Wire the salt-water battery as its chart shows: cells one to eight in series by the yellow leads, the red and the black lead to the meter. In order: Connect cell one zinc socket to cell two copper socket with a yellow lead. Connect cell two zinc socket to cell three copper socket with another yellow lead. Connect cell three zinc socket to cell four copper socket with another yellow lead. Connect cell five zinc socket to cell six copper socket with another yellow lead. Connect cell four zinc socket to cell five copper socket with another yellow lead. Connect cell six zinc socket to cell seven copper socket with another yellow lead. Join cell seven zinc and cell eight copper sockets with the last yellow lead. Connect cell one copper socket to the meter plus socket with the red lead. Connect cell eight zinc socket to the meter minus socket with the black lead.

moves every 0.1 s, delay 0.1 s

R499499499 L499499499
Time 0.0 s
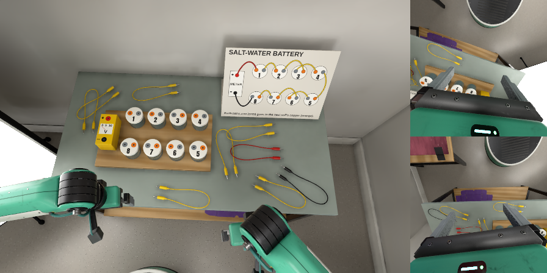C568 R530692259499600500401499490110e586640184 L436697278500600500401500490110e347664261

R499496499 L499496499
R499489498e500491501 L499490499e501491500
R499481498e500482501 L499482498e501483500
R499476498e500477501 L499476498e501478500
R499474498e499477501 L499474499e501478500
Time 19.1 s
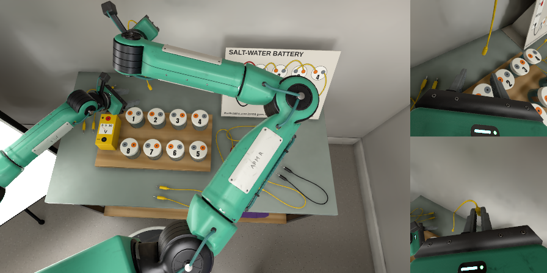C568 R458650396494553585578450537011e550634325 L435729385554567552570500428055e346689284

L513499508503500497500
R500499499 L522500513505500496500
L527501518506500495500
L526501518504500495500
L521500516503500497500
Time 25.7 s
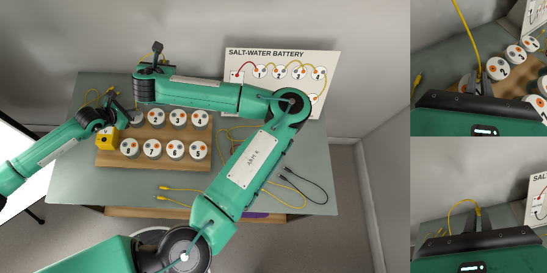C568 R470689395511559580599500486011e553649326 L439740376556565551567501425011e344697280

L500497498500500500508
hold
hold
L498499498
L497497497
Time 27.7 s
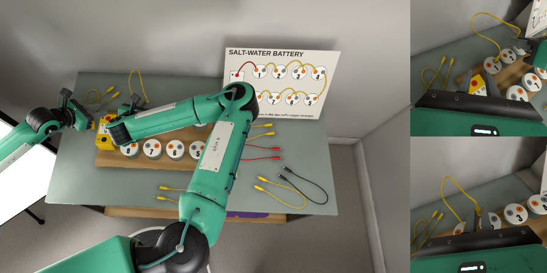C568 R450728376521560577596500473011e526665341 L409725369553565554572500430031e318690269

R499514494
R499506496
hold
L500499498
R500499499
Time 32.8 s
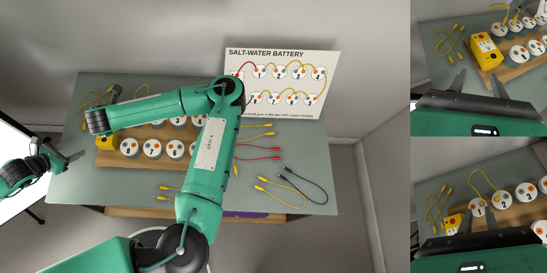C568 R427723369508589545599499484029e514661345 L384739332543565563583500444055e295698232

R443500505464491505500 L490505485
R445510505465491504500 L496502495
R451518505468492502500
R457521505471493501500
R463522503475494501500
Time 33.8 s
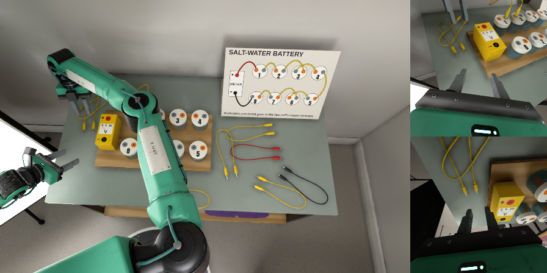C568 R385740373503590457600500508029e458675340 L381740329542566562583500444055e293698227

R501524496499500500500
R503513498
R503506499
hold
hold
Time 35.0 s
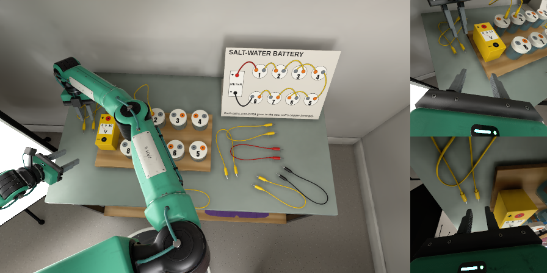C568 R386749372503589455600500508029e452681336 L381740329542566562583500444055e293698228

hold
R501501498
R502507498
R502515498
R502522498
R502525498
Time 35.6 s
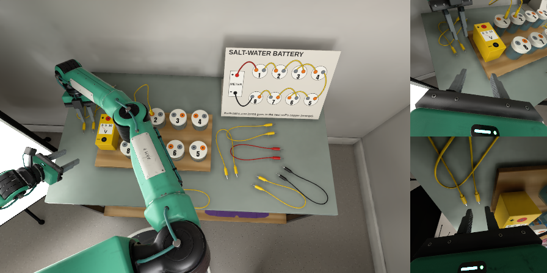C568 R386755372503589455600500508029e448684333 L381740329542566562583500444055e293698228

R502521497
R502515496
R502510496
R502506497
hold
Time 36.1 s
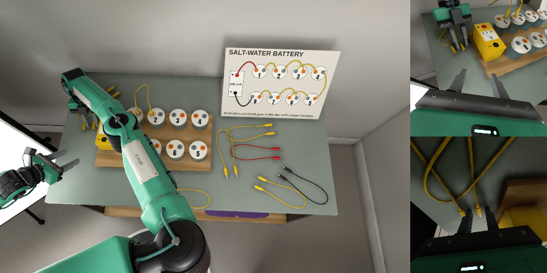C568 R386764372503589455600500508029e442687329 L381740329542566562583500444055e293698228

hold
L502500500
hold
R502500497500500500492
hold
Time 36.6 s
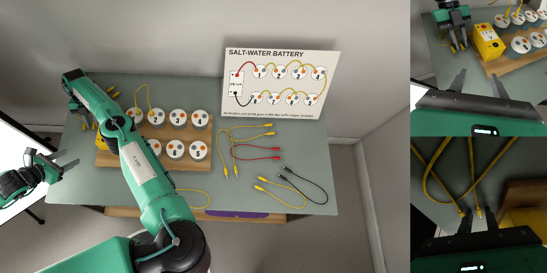C568 R386765372503589455600500508029e441687328 L381740329542566562583500444055e293699228

R503499498
hold
hold
R503499498500501500479
hold
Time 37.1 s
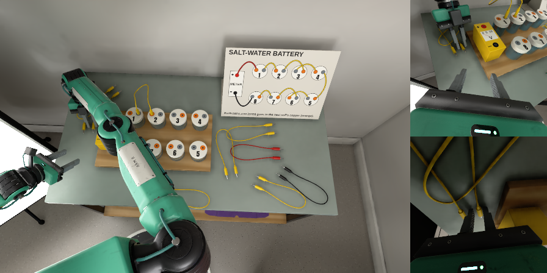C568 R385765372503589455600500508012e439687327 L381740328542566562583500444055e293699228

hold
hold
hold
hold
R503495497
R503489497501500500500
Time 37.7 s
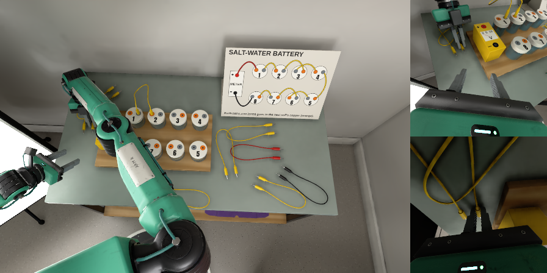C568 R385764372503589455600500507011e440687327 L381740329542566562583500444055e293699228

R503477498502499500500
R503465498504498499500
R503455497510495496500
R503449496517491494500
R503445494523486493500
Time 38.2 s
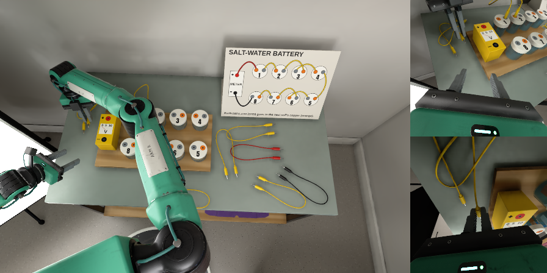C568 R386748371510594467599494513011e455680337 L381740329542566562583500444055e293699228

R503443494528482493500
R502442494530480494500
R503443494530479495500
R503443495531477497500
R503443495530476499500
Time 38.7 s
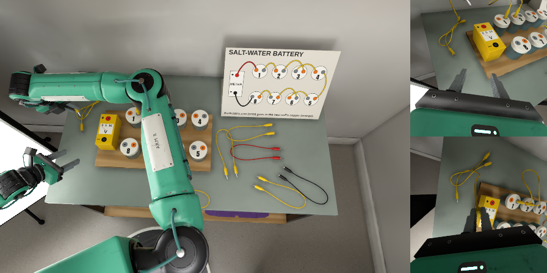C568 R387714368520592534586467540011e468650344 L381740329542566562583500444055e293699228

R503444495528476501500
R502446495527477503500
R502449496524480506500
R502452498521483509500 L500499500500499500500
R502454499519486511500 L499500503500497500500
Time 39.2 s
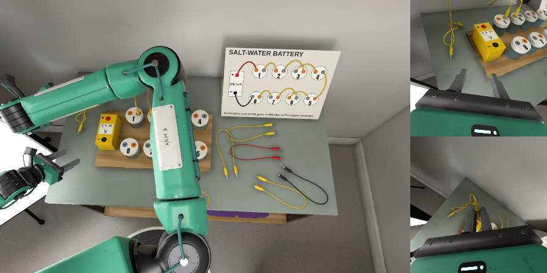C568 R388687366494567574571451550011e478634344 L381740329542566563583500444055e293699228

R501456499517488512500 L497500508500495501500
R500462499514490510500 L492502518500489501500
R501468500512491509500e519491497 L488504528500484500500
R501480500508494506500e513495498 L487506533500481500500
R501489499504497503500 L488507533499480501500e521517521
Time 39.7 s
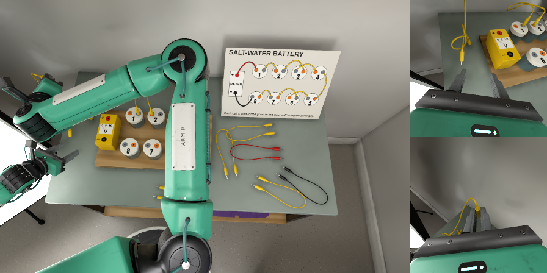C568 R388666366467540585570450551011e494626343 L376742341526566570594500465055e299706233

R500496499 L492506525499484501500e518512518
L495503515500490500500
L498501506
L500499501501499501500
hold
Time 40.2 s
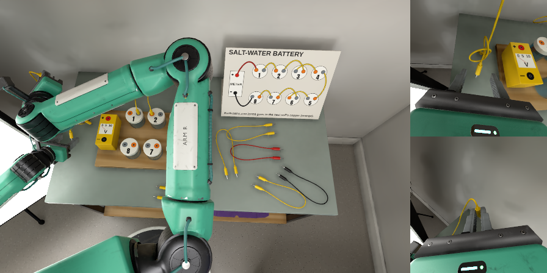C568 R388665366466539585570450551011e494625343 L373744349514567573598500481055e304709238

hold
hold
hold
L500500499
R500500499
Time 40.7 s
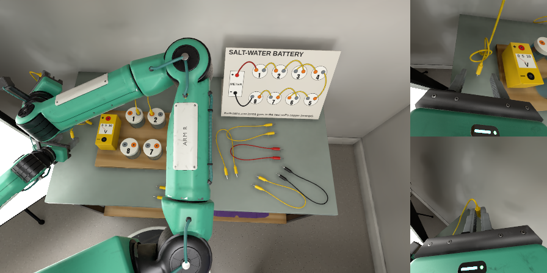C568 R388666366466539585570450551011e494625343 L373744349514567573598500481055e305710238

hold
R500499499 L500499500
hold
hold
hold
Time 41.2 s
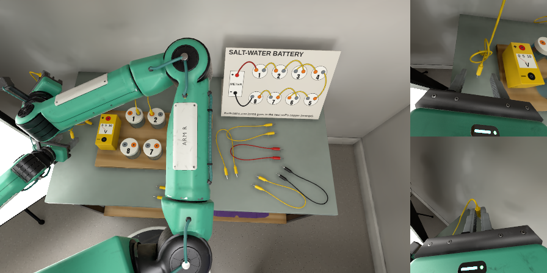C568 R388666366466539585570450551011e494626343 L373744349514567573598500481055e305710238

hold
R502498499 L502496497
R503496500 L503492495
R506493500 L505486492
R509490501 L508481490
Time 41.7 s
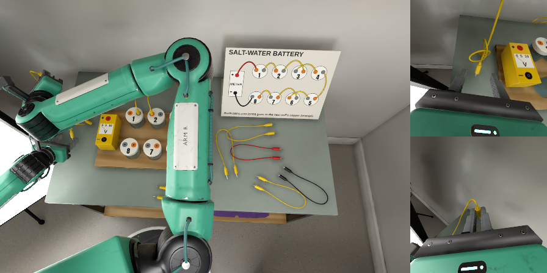C568 R388665366466539585570450551011e494625343 L374742347514567573598500481055e304709238

R511487502 L509479489
R512485502 L510479488
R513483503 L510478488
R514483503 L510478488e497492506
R514483503 L509479488
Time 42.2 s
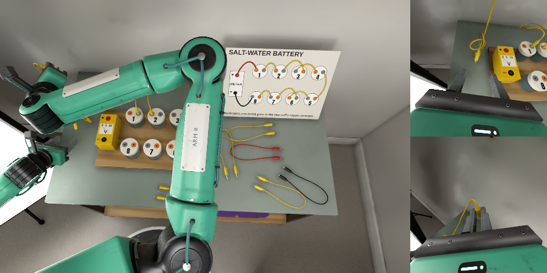C568 R395657368466539585570450551011e502623341 L379731341514567573598500481055e303707238

R513484502 L508480489
R511487502e511494496 L506485492
R509489502 L504491495
R506493501 L502495497
R503495499
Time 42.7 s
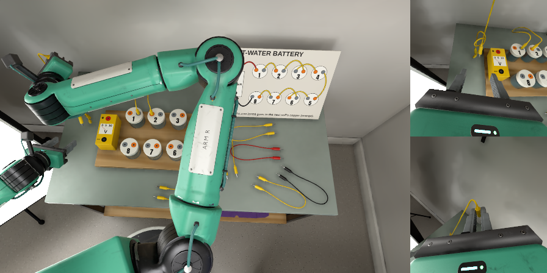C568 R401651370466539585570450551011e510620339 L382723337514567573598500481055e302704240

R501497499
hold
hold
L501499499
hold
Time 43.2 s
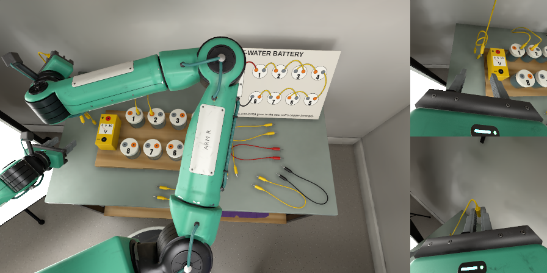C568 R401650370466539585570450551011e511620339 L382723337514567573598500481055e302704240

hold
L500499499
hold
hold
hold
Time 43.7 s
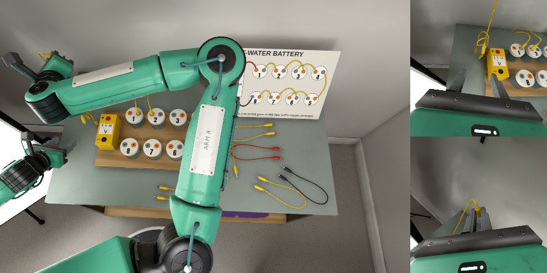C568 R401650370466539585570450551011e510620339 L382723337514567573598500481055e302704240

hold
hold
hold
hold
hold
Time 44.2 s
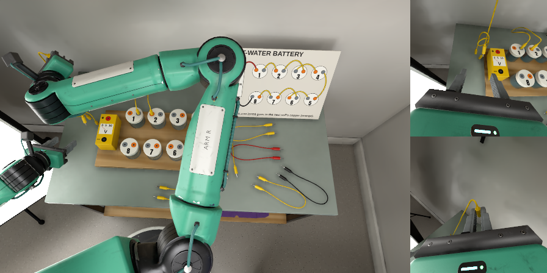C568 R401650370466539585570450551011e510620339 L382723337514567573598500481055e302704240

hold
hold
hold
hold
hold
hold
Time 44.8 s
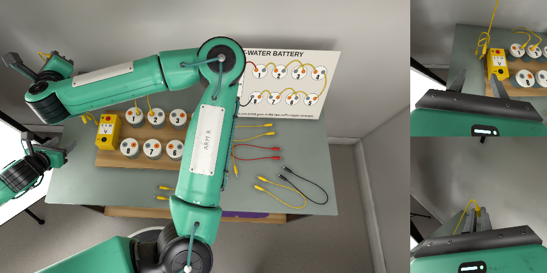C568 R401650370466539585570450551011e510620339 L382723337514567573598500481055e302704240

L500507507501501499495
L500516518502503499484
L500528530504506499500
L499537539506508499491
L499539542506508498500e512509509
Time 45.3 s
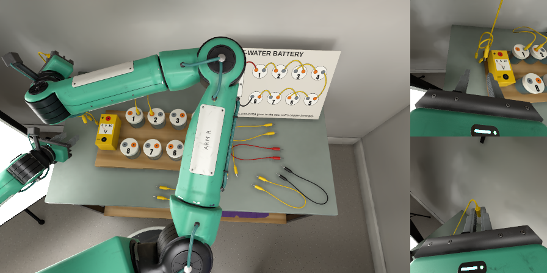C568 R401650370466539585570450551011e510620339 L382735350521562575596500473030e306708242

L501535540506507498500e514505515
L503524534504505499500
L506514528
L508507523
L509505521501500500500
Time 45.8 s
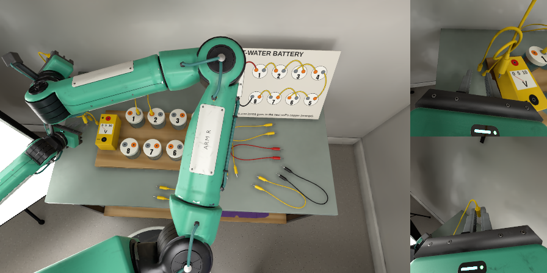C568 R401650370466539585570450551011e510620339 L384748369528558577594500466030e314710251

L507504516
L504502510
L501500505
hold
hold
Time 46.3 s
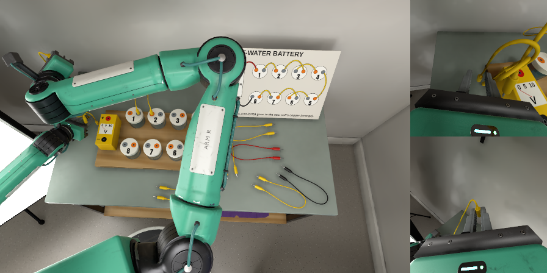C568 R401650370466539585570450551011e510620339 L386749374528558577594500466030e318710255

hold
hold
hold
hold
hold
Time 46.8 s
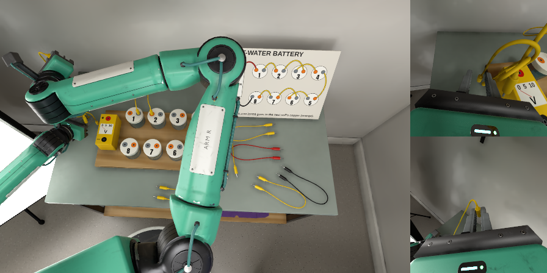C568 R401650370466539585570450551011e511620339 L386749374528558577594500466030e318710255

hold
hold
hold
L501501499
L502502499500500500470
L502501499
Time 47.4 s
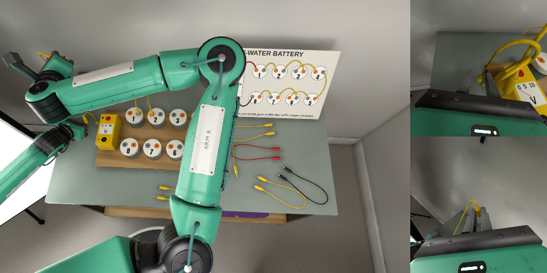C568 R401650370466539585570450551011e511620339 L386750374528558577594500466027e319711255

hold
hold
hold
hold
hold
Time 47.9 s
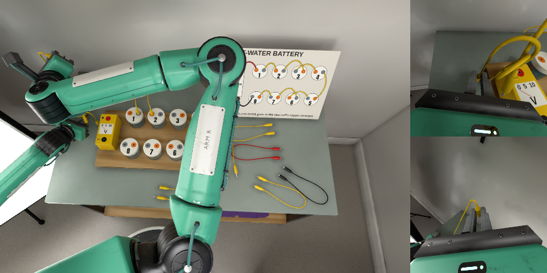C568 R401650370466539585570450551011e511620339 L387750374528558577594500466011e319711255

hold
hold
R500496498 L499499498
R499493498 L498500497499499500500
R497489498 L497500495498497501500
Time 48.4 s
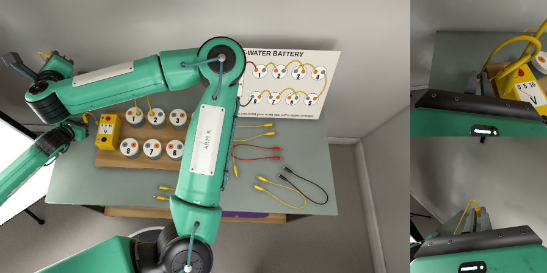C568 R401650370466539585570450551011e511620339 L386750374528558577594500466011e319711255

R496486498 L496500493497496501500
R496484498 L495501492497496501500
R496483498 L495501492497496501500
R496482498 L495501493496496501500
R496482498 L495501493496496501500
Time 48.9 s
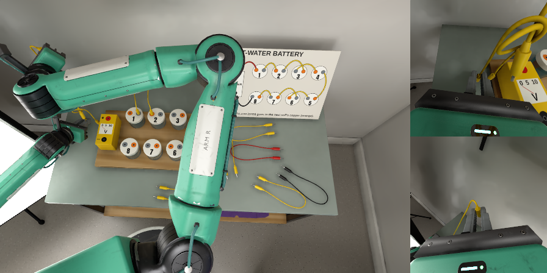C568 R399642370465539585570450551011e509616337 L384751371521563575596500473011e318712253

R496482499e494491497 L495501493496496501500
R495482498e494491497 L495502492496495501500
R495482498e494492497 L495502492496495501500
R496482498501500500500 L495502492496496501500
R496482498 L494502492496496501500
